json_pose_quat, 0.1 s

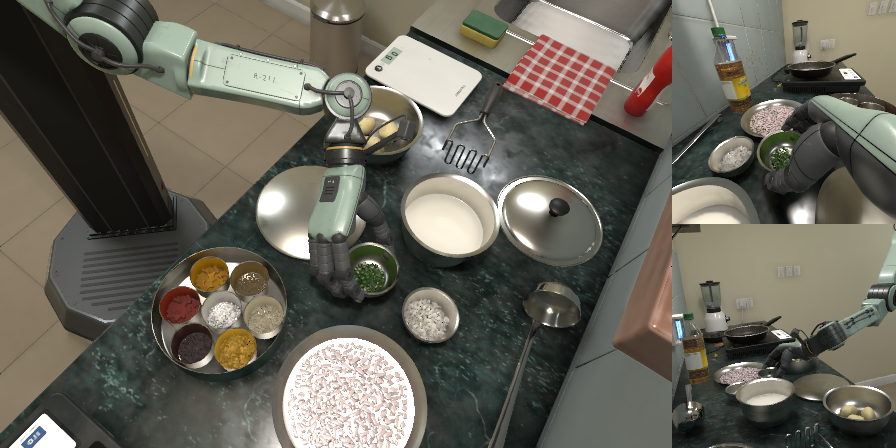R 486 593 964, 55 39 -74, 68 -73 11, 75, tips 20 10 149, 28 106 150, 5 102 150, -16 99 145. Camera 767 447 1610, -49 14 -86, 17 98 7
{"arm": {"position": [0.486, 0.593, 0.964], "rotation": [0.082, -0.861, -0.359, -0.351], "gripper": 0.075, "thumb": [0.020, 0.010, 0.149], "index": [0.028, 0.106, 0.150], "middle": [0.005, 0.102, 0.150], "ring": [-0.016, 0.099, 0.145]}}

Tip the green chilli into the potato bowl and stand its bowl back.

{"arm": {"position": [0.476, 0.594, 0.999], "rotation": [0.087, -0.854, -0.374, -0.351], "gripper": 0.060, "thumb": [0.021, 0.028, 0.148], "index": [0.027, 0.096, 0.150], "middle": [0.005, 0.095, 0.149], "ring": [-0.016, 0.100, 0.145]}}
